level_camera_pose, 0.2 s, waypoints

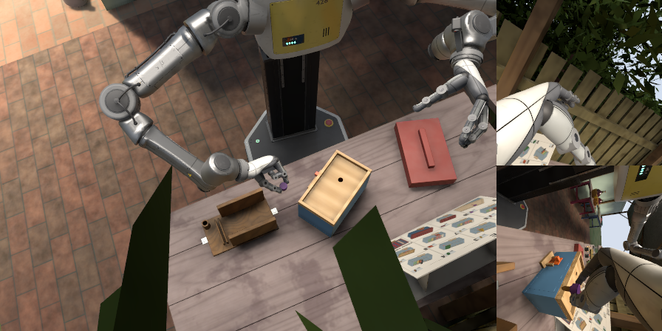R -28 1203 513, 57 71 -41, 61 -3 79, 9, tips 16 33 134, 17 68 136, 7 48 68, -11 46 61. L 326 811 477, -74 30 -60, -59 13 79, 104, tips 9 10 133, 25 -112 135, 6 -113 135, -11 -113 131. Base. Camera 1405, -10 90 43, 99 11 0
R493801378557571459561497579009t500500500i500500500m500500500r500500500 L582703369426530440441513579104t500500500i500500500m500500500r500500500 B500500500

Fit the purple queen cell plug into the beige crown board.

R507801382558571459561496579000t501512496i502489496r500499501
